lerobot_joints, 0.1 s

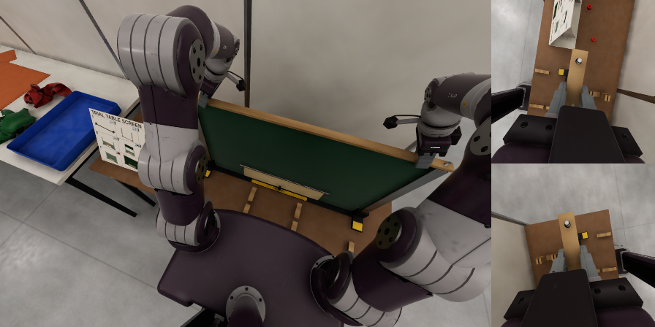R joints 9 22 -4 103 151 -59 -83, 447 -343 1221, -1 -42 -91, -100 0 1, 28. L joints 9 21 -2 102 151 -58 -83, 446 343 1220, 0 42 -91, 100 0 0, 28. Torso joints 825. Base. Camera 5 24 1684, 47 18 -86, 35 -93 0
{"right_j1.pos": 8.8, "right_j2.pos": 21.9, "right_j3.pos": -3.7, "right_j4.pos": 103.1, "right_j5.pos": 150.7, "right_j6.pos": -58.5, "right_j7.pos": -83.4, "right_grip.pos": 29, "left_j1.pos": 8.9, "left_j2.pos": 20.7, "left_j3.pos": -1.7, "left_j4.pos": 102.5, "left_j5.pos": 150.7, "left_j6.pos": -58.2, "left_j7.pos": -83.2, "left_grip.pos": 29, "t1.pos": 824.6, "forward.pos": 0.0, "left.pos": 0.0, "turn_left.pos": 0.0}

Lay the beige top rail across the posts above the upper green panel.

{"right_j1.pos": 8.9, "right_j2.pos": 22.0, "right_j3.pos": -3.4, "right_j4.pos": 103.4, "right_j5.pos": 150.4, "right_j6.pos": -57.8, "right_j7.pos": -82.9, "right_grip.pos": 0, "left_j1.pos": 9.0, "left_j2.pos": 20.8, "left_j3.pos": -1.4, "left_j4.pos": 102.8, "left_j5.pos": 150.4, "left_j6.pos": -57.5, "left_j7.pos": -82.8, "left_grip.pos": 0, "t1.pos": 824.7, "forward.pos": -0.2, "left.pos": 0.0, "turn_left.pos": 0.0}
